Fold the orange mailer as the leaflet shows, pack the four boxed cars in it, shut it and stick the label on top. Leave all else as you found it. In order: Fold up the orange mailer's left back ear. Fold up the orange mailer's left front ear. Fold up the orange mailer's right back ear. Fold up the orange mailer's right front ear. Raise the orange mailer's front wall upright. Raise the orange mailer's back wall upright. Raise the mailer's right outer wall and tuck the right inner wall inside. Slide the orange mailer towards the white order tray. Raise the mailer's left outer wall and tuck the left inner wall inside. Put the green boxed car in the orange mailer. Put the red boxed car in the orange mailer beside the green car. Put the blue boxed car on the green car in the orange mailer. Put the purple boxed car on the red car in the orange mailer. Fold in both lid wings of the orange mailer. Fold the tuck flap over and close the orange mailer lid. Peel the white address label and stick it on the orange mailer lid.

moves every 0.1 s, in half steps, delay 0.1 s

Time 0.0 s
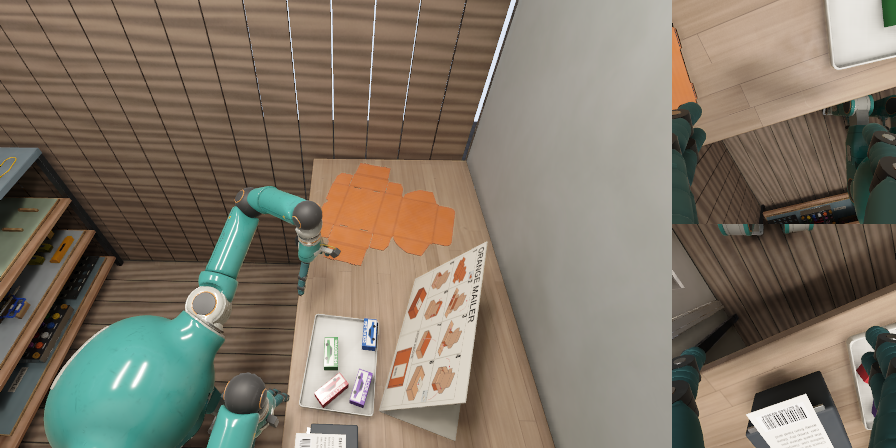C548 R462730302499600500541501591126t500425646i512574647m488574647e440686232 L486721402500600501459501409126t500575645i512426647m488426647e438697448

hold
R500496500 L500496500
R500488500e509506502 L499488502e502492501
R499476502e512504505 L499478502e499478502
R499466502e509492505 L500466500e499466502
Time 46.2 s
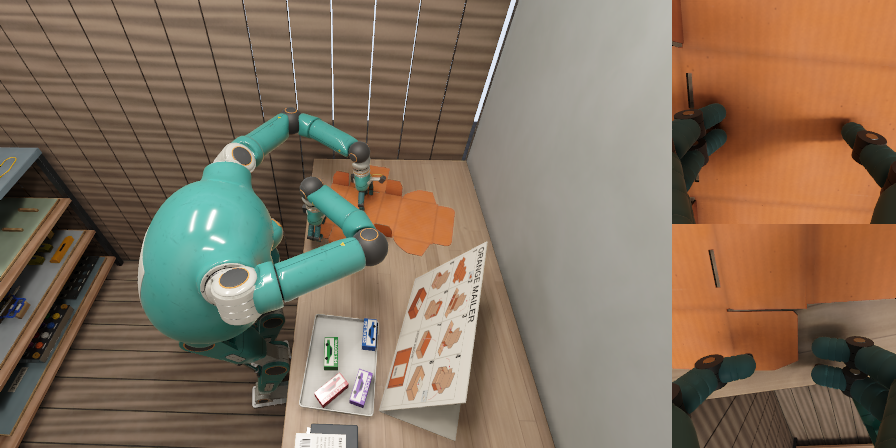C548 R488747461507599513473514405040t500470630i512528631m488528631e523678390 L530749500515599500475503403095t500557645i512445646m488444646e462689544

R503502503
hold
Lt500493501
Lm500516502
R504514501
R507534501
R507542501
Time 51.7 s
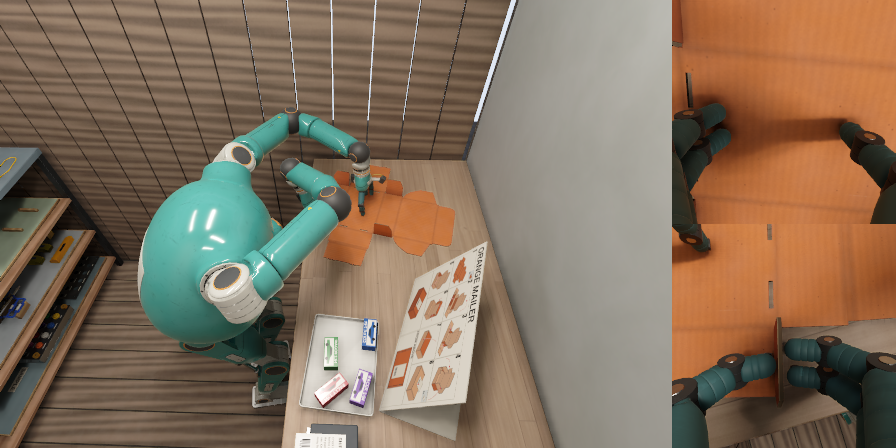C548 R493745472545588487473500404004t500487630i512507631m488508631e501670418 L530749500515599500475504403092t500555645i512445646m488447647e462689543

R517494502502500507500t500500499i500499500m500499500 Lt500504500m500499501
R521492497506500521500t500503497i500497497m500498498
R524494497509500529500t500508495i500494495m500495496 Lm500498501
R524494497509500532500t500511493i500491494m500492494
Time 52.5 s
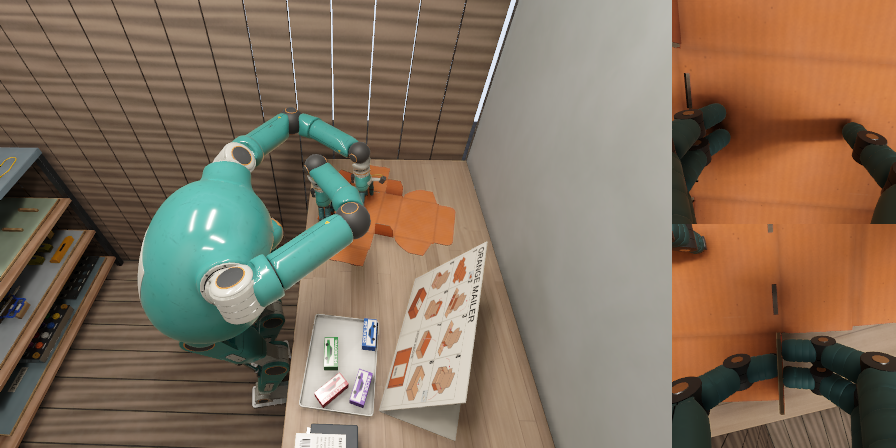C548 R499743471513599497472500404000t500490629i512505630m488505630e516674402 L531749499515599500475504403095t500558645i512445646m488447646e462689543

R525502495509500532500m500491495
R527504497509500532500 Lt500501500m500496501
R528510495506500521500 Lm500495500
R532514493499500502500
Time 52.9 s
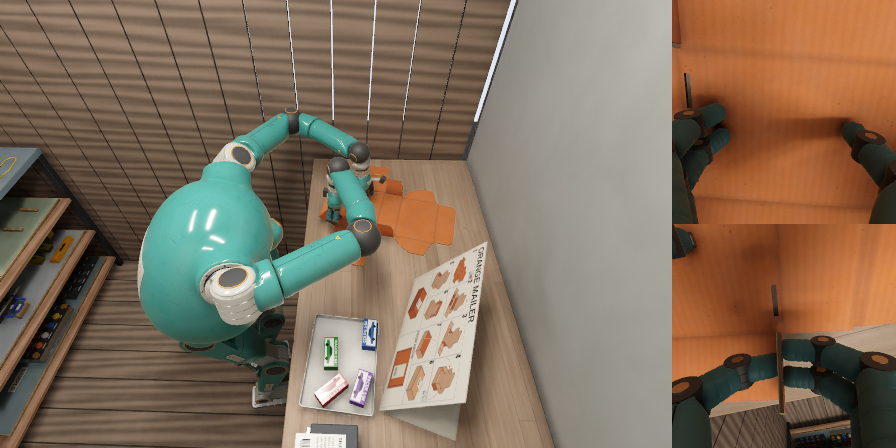C548 R502743471490599504473501404000t500490629i512505630m488505630e520679394 L531749499515599500475504403094t500557646i512445646m488447647e462689543

R535520493495500488500 Lt500501500m500495500
R538526493494500482500 Lm500495500
R533532492494500482500i500490493
R526536494495502485500 Lt500500499m500494500
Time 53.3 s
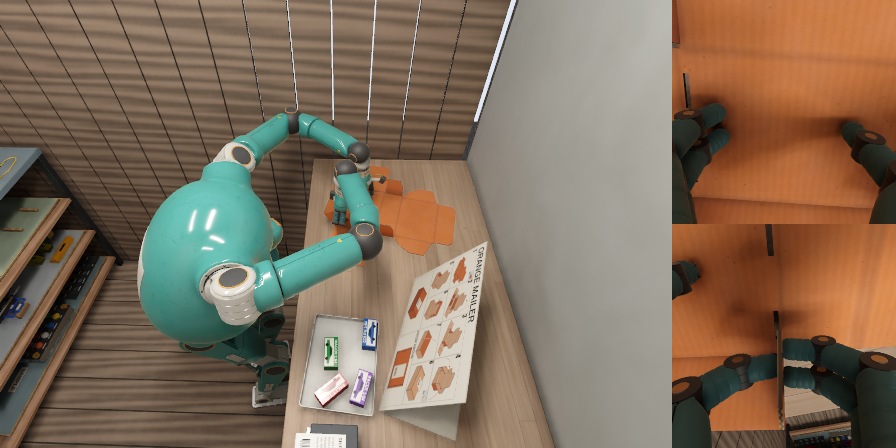C548 R509746469499600501473501404000t500490628i512505631m488505630e520679395 L531749499515599500475504403094t500557646i512445646m488446647e462689543

R520534496495500488500
R514530499495500490500
R508530499
R504534501498500496500
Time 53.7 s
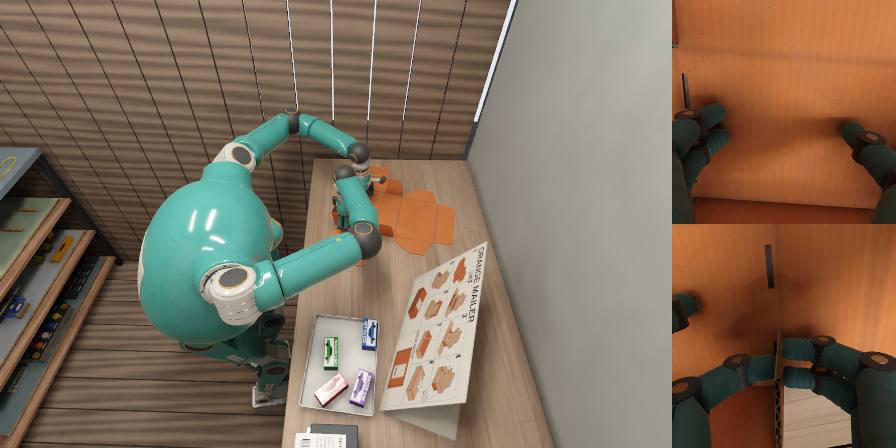C548 R512750468505600499472500404000t500490628i512505631m488505630e520680396 L530749499515599500475504403094t500557645i512445646m488446646e462689543

R502536501t500509496i500489492
R496536502 Lt500500501
R496538502t500510496i500491495m500491496 Lm500494500
hold
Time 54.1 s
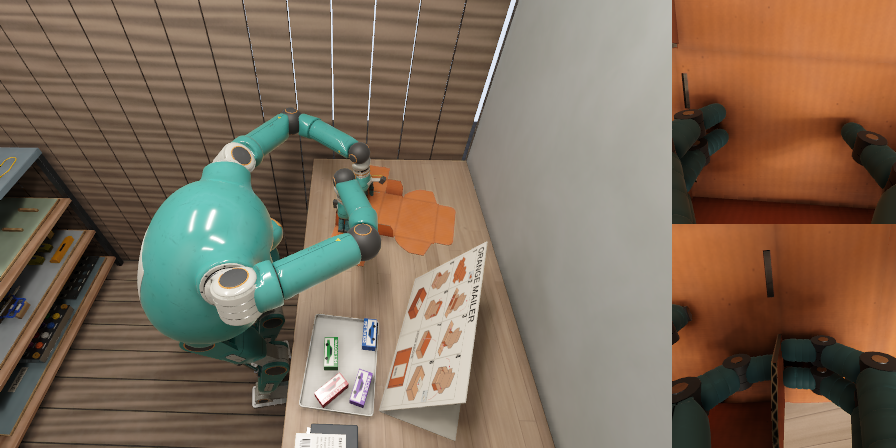C548 R512754468507600499472501404000t500489627i512505629m488504629e519682396 L530749499515599500475504403094t500556645i512445646m488445646e462689543

R499526502 Lm500494501
hold
hold
L499512507t500492500i500509500m500507500
L501498508t500488499i500513498m500511500
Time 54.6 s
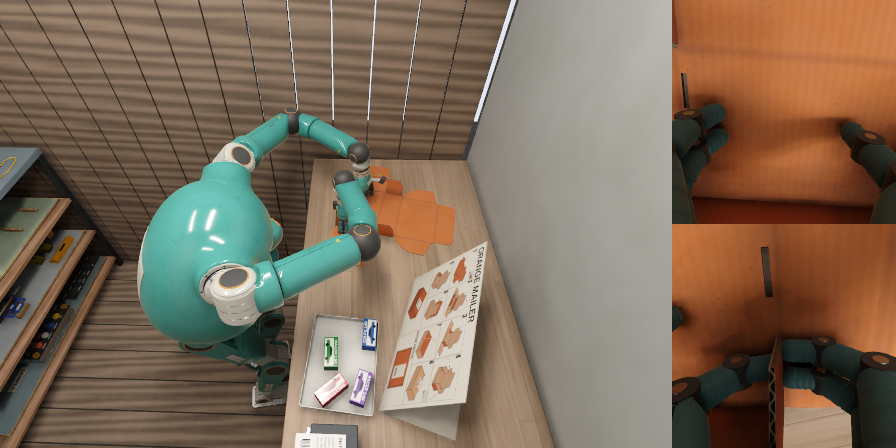C548 R512754468507600499472501404000t500489627i512505629m488505629e519682396 L530749499514599500475503403088t500553646i512449646m488446647e463689543

L508482509496498502500t500489498i500513495
L519468508496498502500t500493497i500513488m500512494
L532462512497498503500t500496497i500513487m500512488
L541464517499500504500t500496495i500511490m500512485
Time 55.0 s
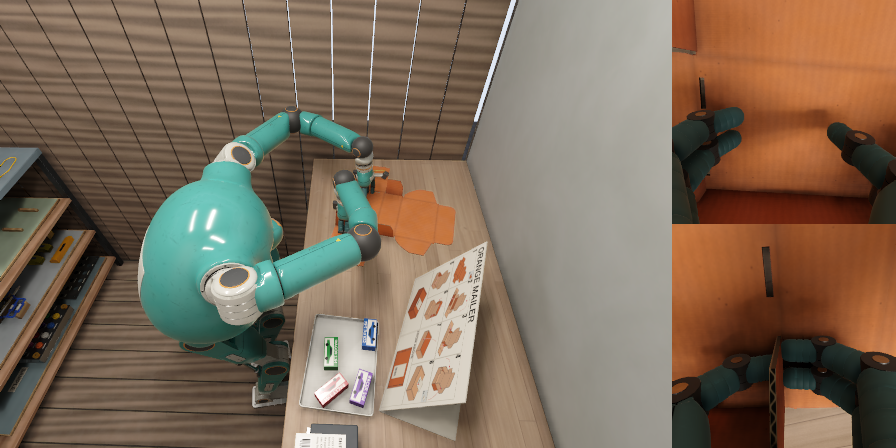C548 R512754468507600499472501404000t500490627i512505629m488505629e520682396 L534743501513599498476502403063t500543643i512466636m488462641e465687543

L546466521t500492491i500503495m500510489
L546470523499500504500t500488488i500502498m500503495
L546474526499500504500i500501499m500503498
L546480529499500504500t500494499i500505499
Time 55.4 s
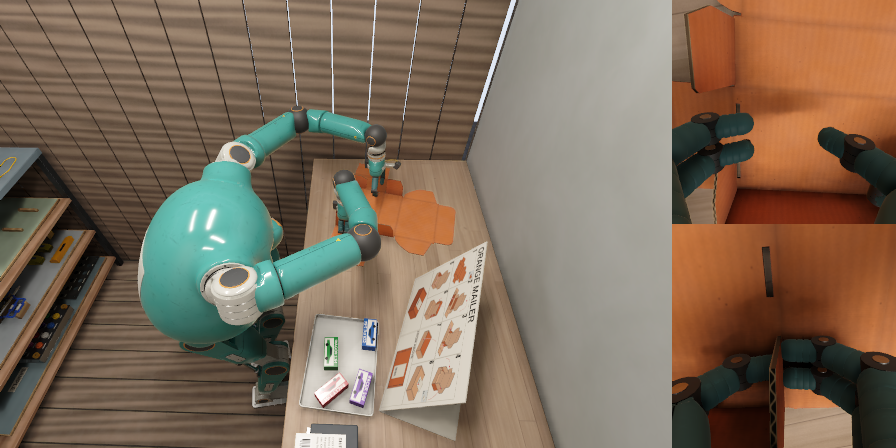C548 R512754468507600499472501404000t500490627i512505629m488505629e519682396 L544736506510600498476500403044t500531631i512471631m488470631e471685539

L548486533502500504500t500494503i500510497m500508497
L548490536502500504500t500504502i500501500m500501500
L547490538502500504500t500502497i500497501
L544492535502500504500t500498496i500497501m500499501
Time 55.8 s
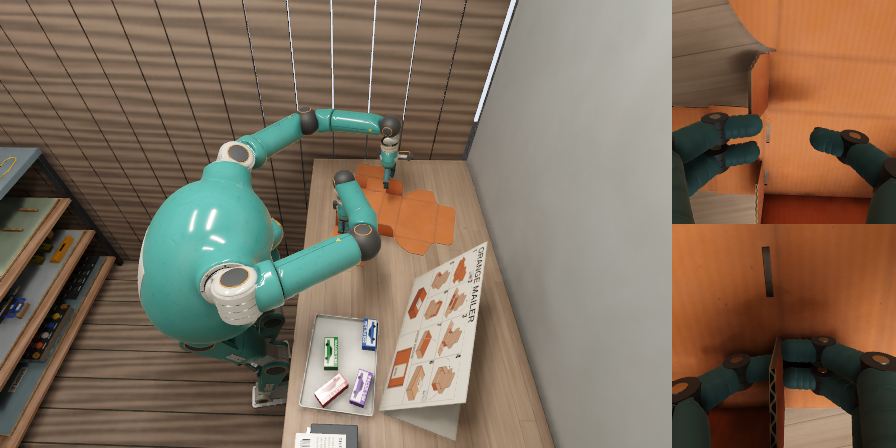C548 R512754468507600499472501404000t500490627i512505629m488505629e519682396 L554732513506600498476500403040t500531632i512475630m488473630e479683533

L529498522t500498497i500497500m500499500
Li500499500m500499500
hold
hold
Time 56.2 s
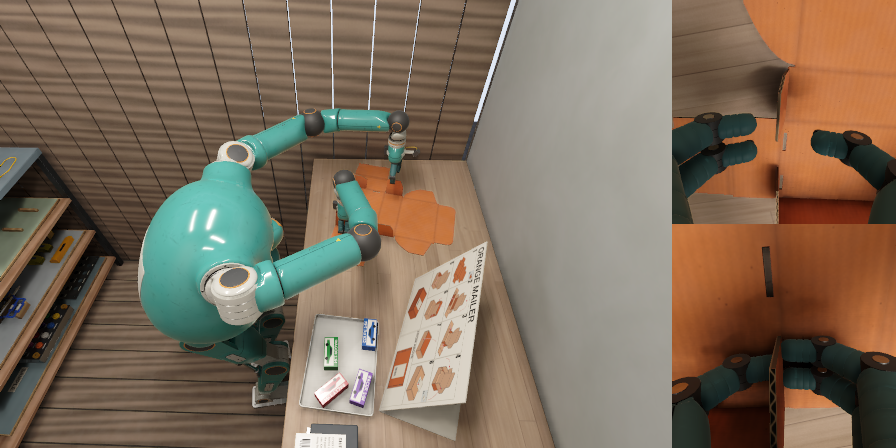C548 R512754468507600499472501404000t500490627i512505629m488505629e519682396 L557732516505600499476500403039t500529629i512472630m488472630e482683530

L502502501
hold
L503502503
L505504504
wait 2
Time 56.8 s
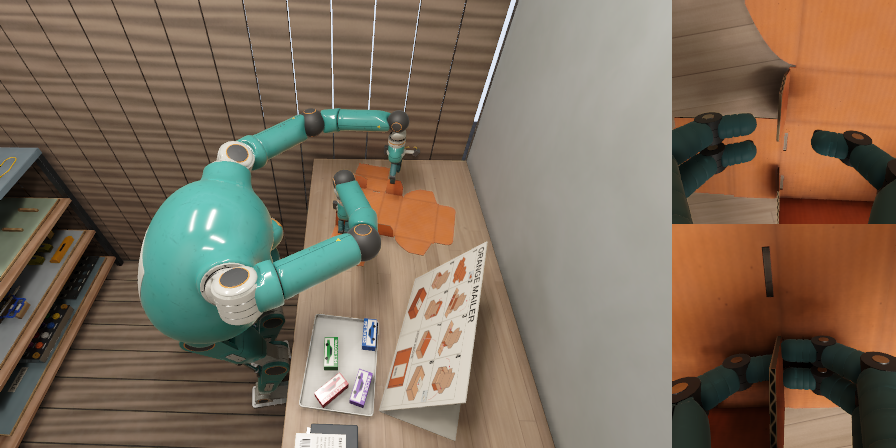C548 R512754468507600499472501404000t500490627i512505629m488505629e519682396 L557732516505600499476500403039t500529629i512472630m488472630e482683530

hold
L502518501t500495500i500505500m500505500
L500532500
L500540500
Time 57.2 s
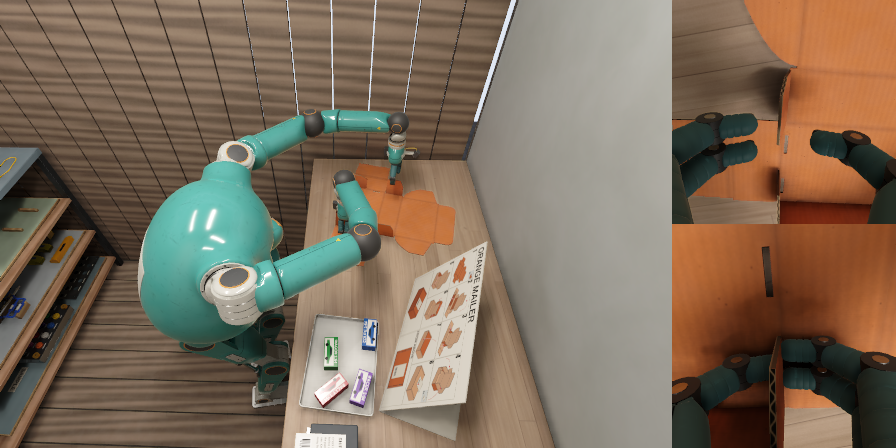C548 R512754468507600499472501404000t500490627i512505629m488505629e519682396 L557735516505600499476500403033t500525629i512476630m488475630e482684530

L500540500t500498500i500505500m500505500
L502538501t500498500i500505500m500505500
L502534501t500498500
L502522501t500497500i500505500m500505500
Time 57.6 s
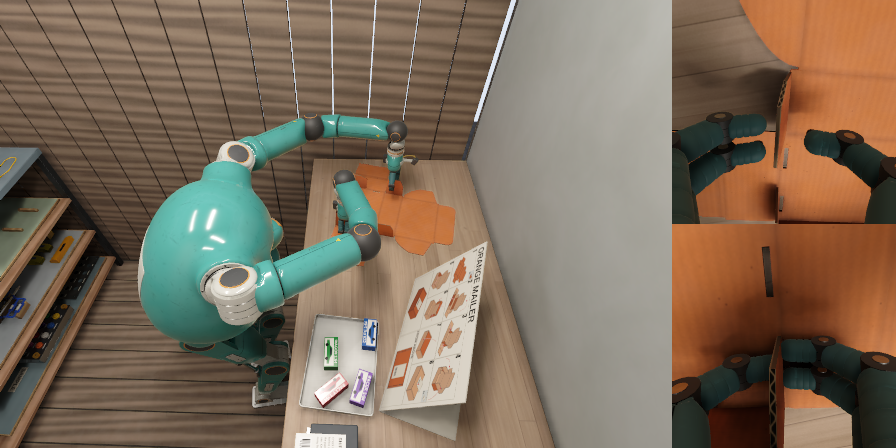C548 R512754468507600499472501404000t500490627i512505629m488505629e519682396 L557743516505600499476500403025t500523629i512481630m488480630e481688530

Lt500497500i500505500m500505500
Lt500496500
Lt500496500i500505500m500505500
Lt500496500i500505500m500505500
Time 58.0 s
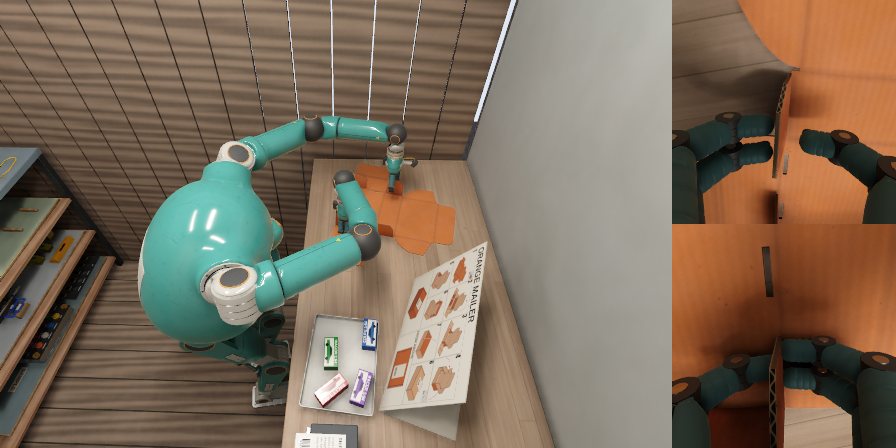C548 R512754468507600499472501404000t500489627i512505629m488505629e519682396 L557744516505600499476500403016t500519630i512486630m488485630e481688530

Lt500496500i500505500
Lt500496500i500505500m500505500
Lt500496500i500505500m500505500
L502506501t500496500i500505500m500505500
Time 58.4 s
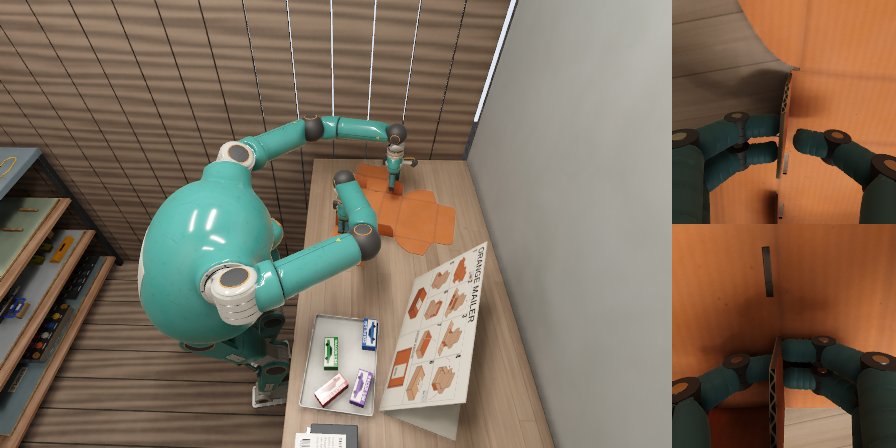C548 R512754468507600499472501404000t500489627i512505629m488505629e519682396 L557744516505600499476500403006t500514630i512492630m488491630e481688530

L500510500t500495500i500504500m500505500
L494506500t500495500i500503500
L489500504498500499500t500498498i500501499m500501499
L484498507497500492500t500494495i500505496m500505496
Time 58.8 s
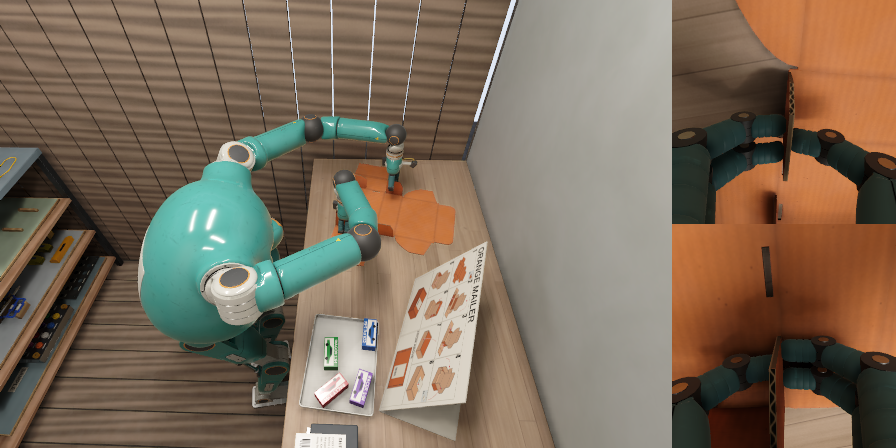C548 R512755468507600499473501404000t500489627i512505629m488505629e519682396 L555744516507600498476500403000t500511630i512494631m488494631e480688531

L482498508495500485500t500490492i500509494m500509494
L481498507494500482500t500489492i500510494m500509494
L480498504496500480500t500488492i500511494m500510494
L480500504494500479500
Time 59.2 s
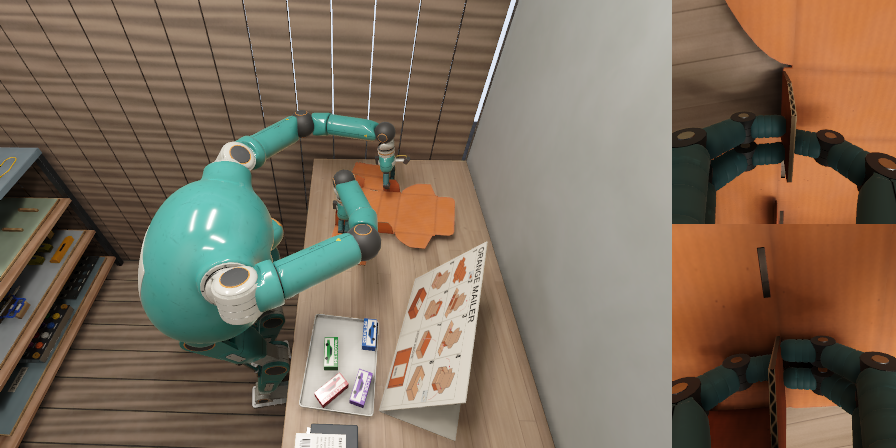C548 R512755468507600499473501404000t500489627i512504629m488505629e519682396 L552743517519598496476501403000t500510629i512494630m488495630e470688539

L480502504493500481500
L479504503493500481500
L479506503494500479500
L479508503494502479500
